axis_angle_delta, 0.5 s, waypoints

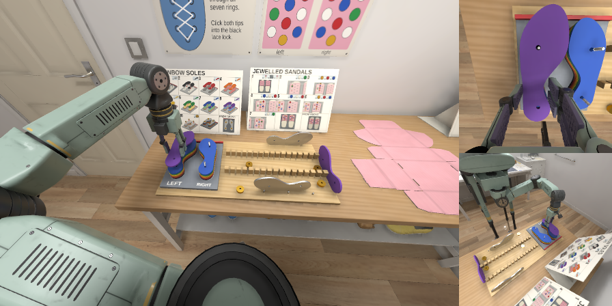R 635 225 110, 0 0 -100, 0 -100 0, 46. Base. Head 3 45. Camera 237 4 496, 71 4 -71, 5 -100 0

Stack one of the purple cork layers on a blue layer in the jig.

position: 0.0 0.0 -1.6; rotation: -0.03 0.01 -1.00 1.3; gripper: 3.7
base: 0.0 0.0 0.0
